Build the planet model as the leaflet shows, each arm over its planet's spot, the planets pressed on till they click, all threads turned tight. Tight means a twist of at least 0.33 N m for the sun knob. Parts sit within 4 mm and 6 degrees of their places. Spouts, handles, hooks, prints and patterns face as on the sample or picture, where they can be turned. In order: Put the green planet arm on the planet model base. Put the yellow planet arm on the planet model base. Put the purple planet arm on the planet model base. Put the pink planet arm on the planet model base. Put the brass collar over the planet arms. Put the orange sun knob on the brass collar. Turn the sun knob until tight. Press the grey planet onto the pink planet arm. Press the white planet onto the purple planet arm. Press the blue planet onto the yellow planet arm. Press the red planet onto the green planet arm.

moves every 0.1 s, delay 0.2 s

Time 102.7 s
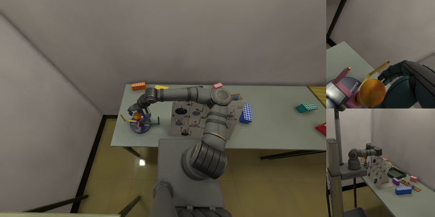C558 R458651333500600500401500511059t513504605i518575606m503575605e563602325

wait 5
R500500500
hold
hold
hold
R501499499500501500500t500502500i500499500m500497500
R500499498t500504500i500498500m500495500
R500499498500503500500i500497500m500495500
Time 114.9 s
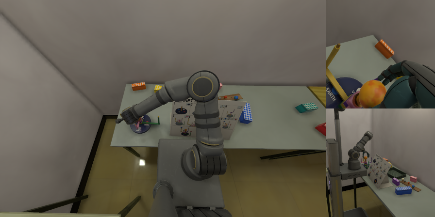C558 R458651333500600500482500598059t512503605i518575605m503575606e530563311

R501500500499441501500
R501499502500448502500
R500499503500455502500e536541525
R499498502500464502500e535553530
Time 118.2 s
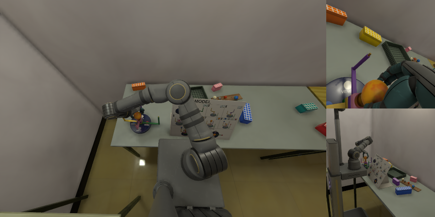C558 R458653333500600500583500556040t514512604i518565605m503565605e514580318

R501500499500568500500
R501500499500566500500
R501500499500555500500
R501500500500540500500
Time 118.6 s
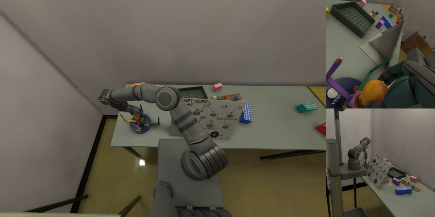C558 R458652333500600501597500476040t513513604i518565605m503565605e504584315

R501500500500523501500t500518497i500489498m501493498
Rt499514498i500492499m501495499
Rt499516497i500490498m501494498
Rt500515498i499491499m500494499
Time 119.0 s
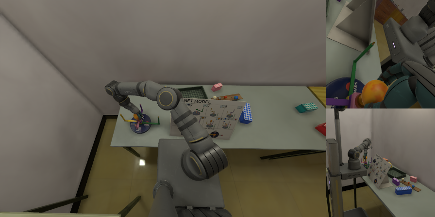C558 R458652333500600501576500435040t513513604i518565605m503565605e506588317

R500500500500500500500t500516497
Rt501518497i499489498m500493499
Rt501520496i499487497m500492498
Rt501516497i499490498m500493498
R501498500500499500500t500506500i500496500m500497500
R501496500500498500500t500499500i500501500m500501500
R501496500500496500500t500499500i500501500m500501500
R501497500500493500500t500498500i500502500m500502500
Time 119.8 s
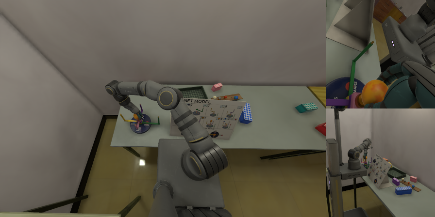C558 R458652333500600500575500434041t513512605i518566605m503566606e506588317

R501497500500484500500t500498500i500502500m500502500
R501498500500475500500t499495500i500505500m500505500
R501499500500460500500t500493500i500507500m500507500
R501500500500446500500t500495500
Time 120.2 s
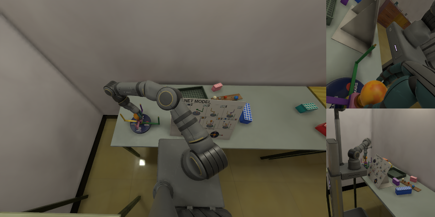C558 R458652333500600500583500445046t513510605i518568605m503568606e506587317

R501499500500437500500i499503500e504474489
R501499500500433500500
R501499500500433500500
R501499500500433500500
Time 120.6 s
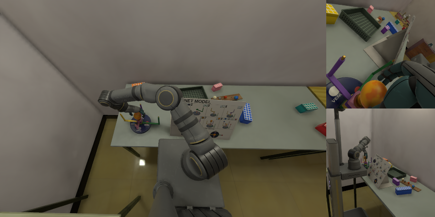C558 R458652333500600500600500507058t513504605i518574606m503575606e505582314

R501499500500433500500
R501499500500433500500
R501499499500433500500
R502500499500433500500
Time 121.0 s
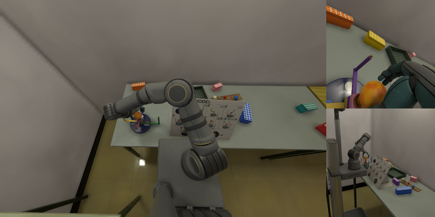C558 R458651334499600500562500578058t513504605i517575605m503575606e513570311

R502500499500433500500e548479493
R502500500500433500500
R501500500499433500500
R501500500499434500500e545501503
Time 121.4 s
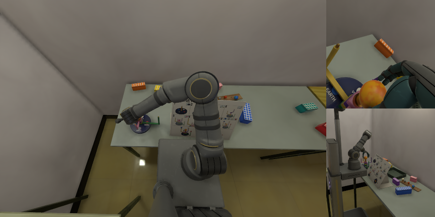C558 R458651333500600500484500599058t513504605i517575605m503575606e528560308

R501499500499440500500e540510510
R501498501499449501500
R500498502500455502500e540542530
R499499502500465502500e538552533
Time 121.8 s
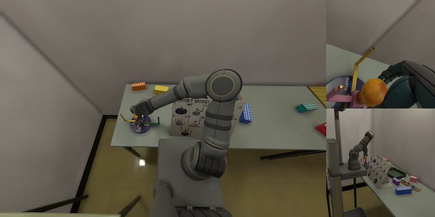C558 R459652333502600500419502558058t513504605i517575605m503575606e543559308

R500499502500474502500e531554529
R501499501500481501500e521546520
R500500498499485500500e519565522
R500500500500491500500e519580520
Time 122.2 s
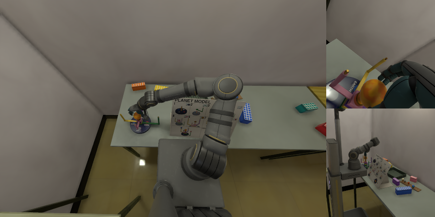C558 R458652333500600500402500521058t513504605i517575605m503575606e556574318

R501499502e513566513
Re504536505
hold
hold
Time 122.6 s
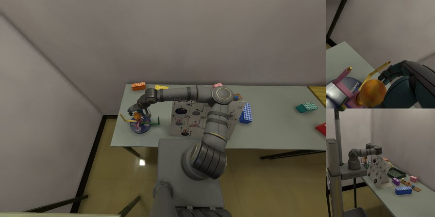C558 R458651333500600500401500511058t513504605i517575605m503575606e562598324

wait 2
R500500499t500504500i500496500m500495500
R500500498500501500500
R500500498500503500500t500504500i500496500m500495500
R500500499500504500500t500504500i500496500m500495500
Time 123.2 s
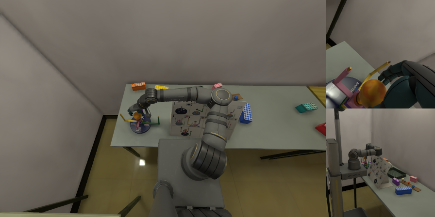C558 R458651333500600500401500511057t513505605i517574606m503574606e562601325

R500500500500506500500t500504500i500495500m500495500
R501500501500508500500t500504500m500495500
R501500500500515500500t500504500i500495500m500494500
R501501500500523500500t500504500i500499500m500499500
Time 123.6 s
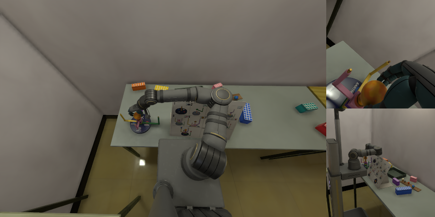C558 R458652333500600500401500515046t513510605i517568606m503567606e562600325

R501501500500538500500t500508499i500494499m500496499e489484501
R501502500500552500500t501519497i500487498m500493498
R501502501500562500500t503526494i500481496m500489497e463486507
R501502501500566500500i499482496
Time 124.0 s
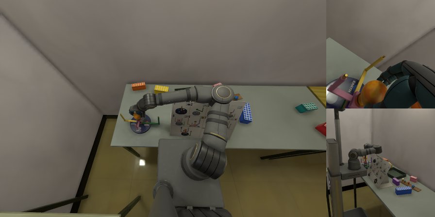C558 R458652333501600500409501541042t512512605i518567605m503567606e561595324

R501503501501567500500t503526493i499480496m500487497e442495507
R501503501501568500500i499481496
R501504501501568499500t502527493
R502505500500568499500e436489489
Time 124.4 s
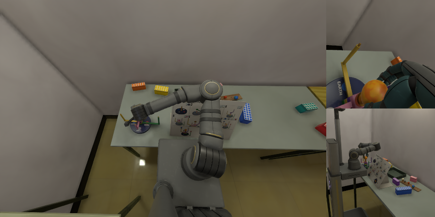C558 R458652333500600499463501593039t513513605i518565605m503565605e546590327

R502506500500568499500e439477480
R502506500500568499500e443473473
R502506500500568499500e450480472
R502506500500568499500e456489473
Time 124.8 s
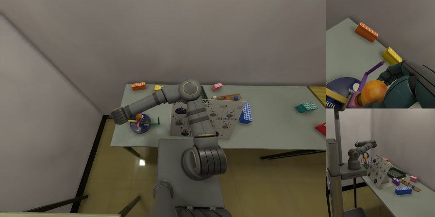C558 R458653333499600500544500590039t513513604i519564605m503565605e524587325

R501505500500568500500e465503482
R501505499499568500500e474511489
R501505499499568500500
R501505499499566500500
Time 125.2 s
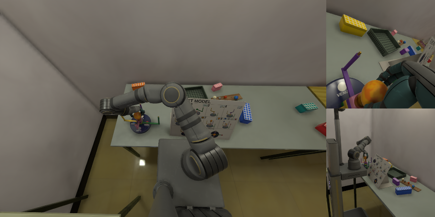C558 R458652334500600501596500528039t513512604i519564605m503564605e508581316

R500505500499555500500
R500505500499541500500
R500505500499524500500
hold
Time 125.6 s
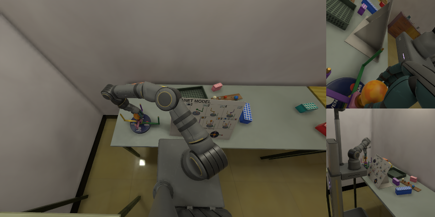C558 R458652333500600501588500452039t513512604i519564605m503564605e504586316

hold
hold
R500501500t502523495i499486497m501492498
R500498500499498501500t501509499i499495499m500497499
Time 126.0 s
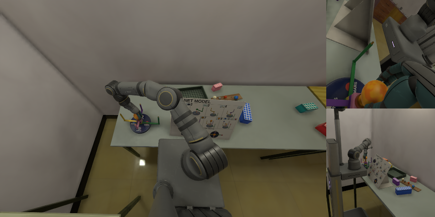C558 R458652333501600501575500434039t513512604i519564605m503564605e505587317

R500497500499496501500t500499500i500501500m500501500
R501498500499492500500i500501500
R501498500500484500500t500498500i500501500m500501500
R501499500500473500500t499498500i500501500m500502500
R501499500500458500500t499495500i500504500m500505500
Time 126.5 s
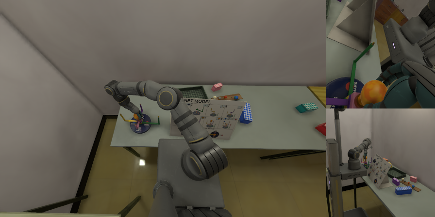C558 R458652333500600500578500438043t513511605i518566605m503566605e506587317

R501499500500444500500t499491500i500508500m500508500
R500499500500436500500t499493500e507480495
R501499500500433500500t500497500
R501499500500433500500t500501500
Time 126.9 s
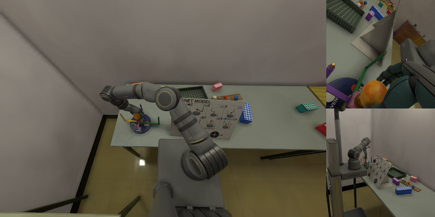C558 R458652333500600501598500479052t513506605i518570605m503571605e505584315

R501499500500433500500i499500500
R501499500500433500500m501500500
R501500500500433500500
R502500500500433500500e542474496
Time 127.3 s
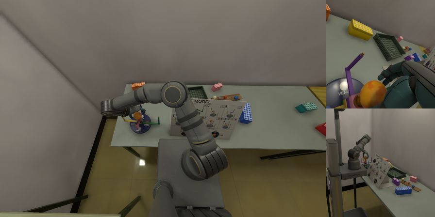C558 R458652333499600501582500558059t513503605i518575605m503575605e511574313

R501500499500433500500
R502499499500433500500
R501500499500433500500e551487495
R502500499500433500500
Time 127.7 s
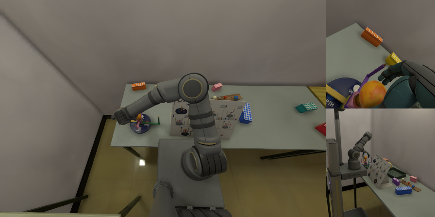C558 R458652334499600500512500599058t513504605i517574605m504575605e525564312

R501500500499435500500
R502499501499441500500
R501499502499449501500
R499498503500456502500e536539526
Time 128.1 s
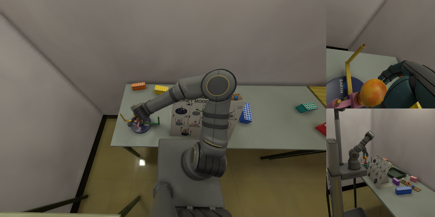C558 R458652333501600500435501576058t513504605i517574605m504575605e542561310

R499498502500466502500e535551531
R500499502500474501500e530553528
R501500500500481500500e523555523
R500500499500486500500e522577523
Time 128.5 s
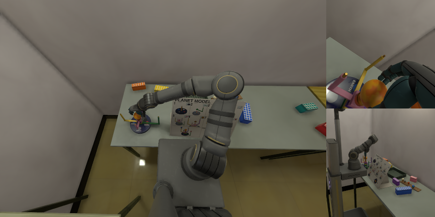C558 R458652333500600500404500530058t513504605i517574605m504575605e554571316

R501499500e518575517
R502499503e509552509
hold
hold
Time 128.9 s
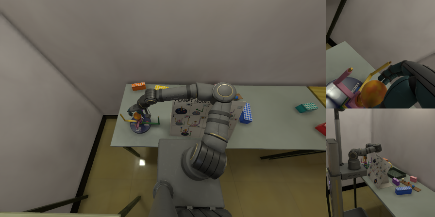C558 R458652333500600500401500511058t513504605i517574605m504575605e562595324

hold
hold
R499500498500501500500t500503500i500495500m500496500
R499500497500502500500t500504500m500495500
R499499497500503500500t500504500i500495500m500495500
